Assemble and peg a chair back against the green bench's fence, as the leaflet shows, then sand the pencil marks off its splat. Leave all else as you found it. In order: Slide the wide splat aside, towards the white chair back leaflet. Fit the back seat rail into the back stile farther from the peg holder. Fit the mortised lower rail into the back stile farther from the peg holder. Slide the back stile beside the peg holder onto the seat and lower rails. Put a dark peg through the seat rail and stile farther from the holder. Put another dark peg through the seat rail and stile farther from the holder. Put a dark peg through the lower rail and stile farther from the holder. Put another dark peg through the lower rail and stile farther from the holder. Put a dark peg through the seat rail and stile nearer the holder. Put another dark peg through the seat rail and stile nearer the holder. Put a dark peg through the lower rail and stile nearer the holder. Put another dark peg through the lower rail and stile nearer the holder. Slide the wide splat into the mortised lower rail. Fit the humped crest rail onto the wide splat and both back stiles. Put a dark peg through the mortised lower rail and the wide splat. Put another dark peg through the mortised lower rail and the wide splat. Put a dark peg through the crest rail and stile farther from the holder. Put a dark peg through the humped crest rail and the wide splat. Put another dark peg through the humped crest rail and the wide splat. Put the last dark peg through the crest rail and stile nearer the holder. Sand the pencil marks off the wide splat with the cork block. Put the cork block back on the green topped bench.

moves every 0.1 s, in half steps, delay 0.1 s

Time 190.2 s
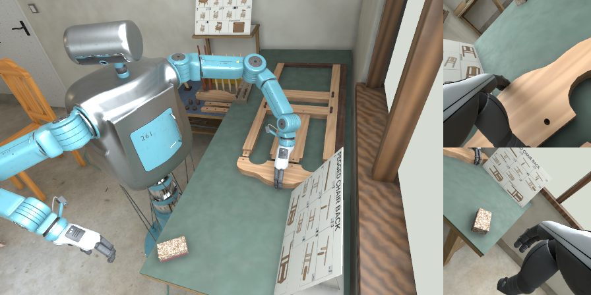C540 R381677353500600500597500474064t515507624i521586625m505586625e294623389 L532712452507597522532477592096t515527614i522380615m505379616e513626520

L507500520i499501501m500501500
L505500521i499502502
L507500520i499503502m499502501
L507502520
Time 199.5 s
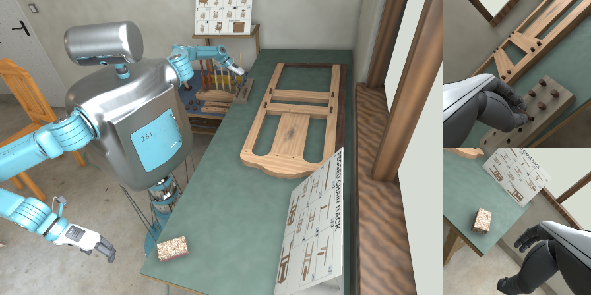C540 R381677353500600500597500474064t515507624i521586625m505586625e294623390 L498699625500600501405500531004t515463624i524444626m507443625e429628588

L578478433t502488496e519468506
L599494414500498500500m500506497e533472506
L602498409t502487496i498507498e548474506
L602498409499498498500t502486495i498508497m500507496e561472504
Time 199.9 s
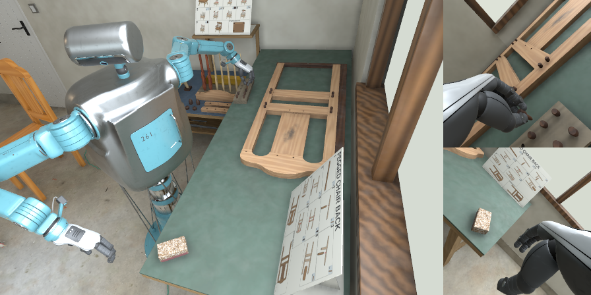C540 R381677353500600500597500474064t515507624i521586625m505586625e294624390 L512693613500600501405499530003t515462624i524444625m506443625e432620589

L603500411499498498500m500507497
L605500409500498500500t501487495
L605500409500498500500
L602500409
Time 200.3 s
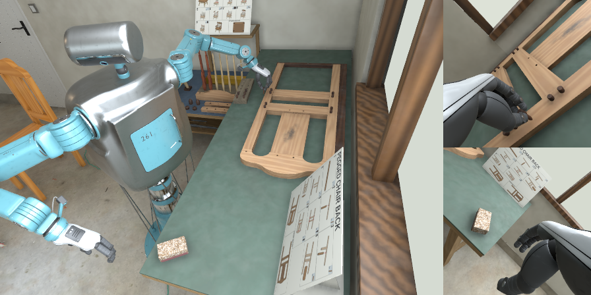C540 R381677353500600500597500474064t515507624i521586625m505586625e294624389 L534693593500600500404499529003t516462624i524444625m506443625e448614589

L602498409499498498500
L605498409
L603500411502498499500
L600500413502498499500
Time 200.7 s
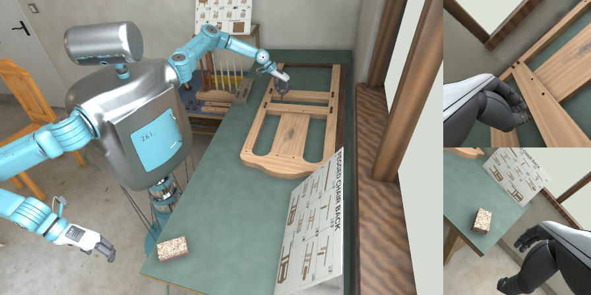C540 R381677353500600500597500474064t515507624i521586625m505586625e294624389 L556693574500600500404500528003t516462624i524444625m506443625e470612583

L594502417
L571516438499498498500
L544528462
L521522485
